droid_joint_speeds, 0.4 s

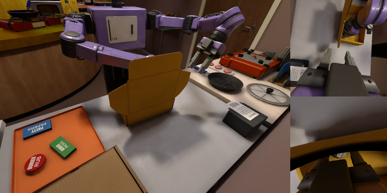R joints 85 17 81 79 -83 -85 91, 586 -28 22, 26 0 -97, -1 -100 -1, 66. L joints 91 31 102 58 -34 -107 -26, 633 141 223, -3 -51 -86, -100 0 3, 45. Torso joints 709. Base. Camera 981 -323 467, -68 40 -62, 49 87 4

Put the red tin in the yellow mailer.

[0.21, 0.06, 0.03, 0.15, 0.23, -0.17, 0.09, 0.31, 0.00, 0.00, 0.00, 0.01, 0.00, 0.00, 0.00, 0.53, -0.001, 0.000, 0.000, 0.000]
